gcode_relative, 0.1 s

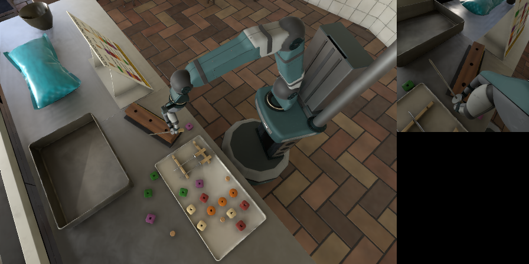R 603 105 104, -4 57 -82, 50 -70 -51, 1, tips 15 35 124, 16 59 125, 7 45 62. Camera 583 477 810, -9 -43 -90, -97 23 -1

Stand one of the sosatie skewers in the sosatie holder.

G91 G1 X6.0 Y-6.7 Z3.0 A0.6 B-3.7 C-1.1 S0.0
